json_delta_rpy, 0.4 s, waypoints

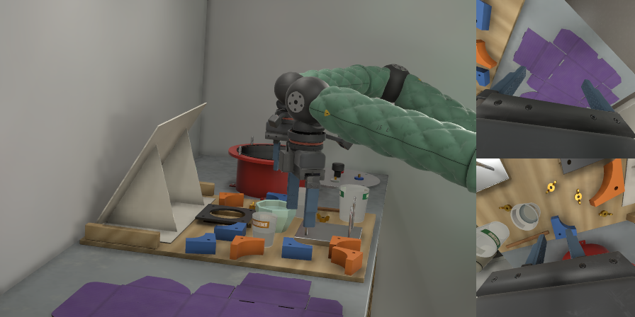R 695 -413 129, 0 0 -100, 89 -46 0, 39. L 825 197 182, 0 0 -100, 0 100 0, 110. Base. Camera 1236 1571 576, -20 -96 -21, -98 19 7

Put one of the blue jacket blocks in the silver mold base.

{"right": {"position": {"x": 2.1, "y": 1.1, "z": -90.1}, "rotation": {"roll": 0.4, "pitch": -0.4, "yaw": -0.1}}, "left": {"position": {"x": -1.7, "y": 1.3, "z": 2.0}, "rotation": {"roll": -0.1, "pitch": -0.1, "yaw": 0.0}}}
